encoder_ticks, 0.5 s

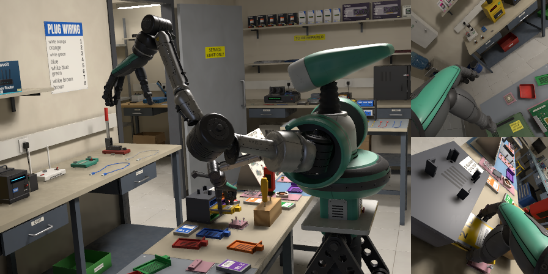R joints 61 41 -75 60 40 -92 115, 532 -428 69, -3 0 -100, -7 -100 0, 70, tips 14 3 125, 24 88 125, 7 89 125, -10 43 56, -22 42 51. L joints 105 48 -45 78 69 -113 19, 482 330 625, 0 0 -100, -100 1 0, 96, tips 15 12 123, 21 -106 124, 4 -106 125, -13 -107 122, -28 -104 102. Torso joints 406. Base. Camera -269 1522 763, 40 -90 -18, -92 -40 -6
2739,2516,1198,2728,2501,1004,3359,70,14,3,125,24,88,125,7,89,125,-10,43,56,-22,42,51,3247,2593,1536,2933,2829,763,2269,96,15,12,123,21,-106,124,4,-106,125,-13,-107,122,-28,-104,102,406,0,0,2048

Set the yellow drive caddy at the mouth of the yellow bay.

2750,2485,1198,2672,2494,1021,3342,56,18,48,116,22,66,123,5,67,121,-10,44,56,-22,42,51,3247,2593,1536,2932,2829,762,2268,96,15,12,123,21,-106,124,4,-106,125,-13,-107,122,-28,-104,102,406,0,0,2048
